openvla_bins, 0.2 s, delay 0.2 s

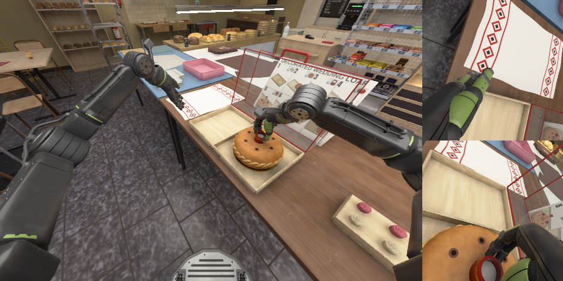R 192 -20 542, 0 72 70, -17 -69 71, 35, tips 15 22 124, 23 72 125, 6 72 125, -10 42 56, -22 42 51. L -77 -214 589, 91 -2 42, 41 -24 -88, 29, tips 55 -104 74, 27 -144 96, 4 -153 102, -18 -145 97, -40 -125 83. Base. Camera 478, 0 -71 -70

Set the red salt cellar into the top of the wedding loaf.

128 129 129 128 128 128 54 128 128 128 128 129 128 128 128 128 128 128 128 128 128 128 128 128 128 128 128 128 77 128 128 128 128 128 128 128 128 128 128 128 128 128 128 128 128 128 128
